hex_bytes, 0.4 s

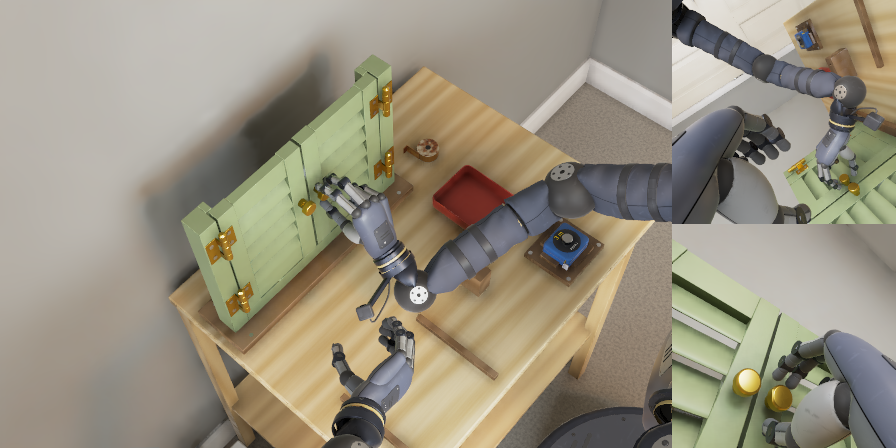R -106 1270 866, -74 0 68, 9 -99 9, 37, tips 14 21 125, 25 73 125, 6 73 125, -10 40 62, -21 40 56. L -45 1171 544, -39 29 88, -92 -22 -34, 55, tips 15 -11 124, 21 -82 125, 4 -82 125, -13 -83 121, -28 -84 109. Base. Camera 1481, -6 84 54, 100 7 0

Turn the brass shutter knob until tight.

7E17FF72A8087FE81B9ED8008008008008008008008008008017FD80C7F68028118008008008008008006C1800800800800800800800800800800800800800800800800800800
